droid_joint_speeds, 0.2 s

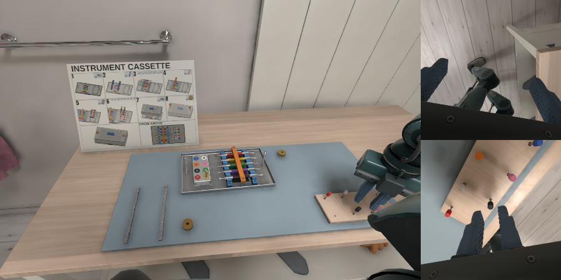R joints 63 118 -80 130 -90 71 73, 220 -465 905, 0 0 -100, -86 -51 0, 21. L joints 114 101 -102 127 -87 102 -101, 287 423 982, 0 1 -100, 79 -62 0, 110. Torso joints 374. Base. Camera 109 -30 1311, 71 -27 -65, -35 -94 0

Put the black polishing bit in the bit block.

[0.07, -0.06, -0.20, -0.03, -0.13, -0.08, 0.03, 0.81, 0.01, -0.01, 0.02, 0.00, 0.02, 0.02, 0.01, 0.00, -0.008, 0.000, 0.000, 0.00]
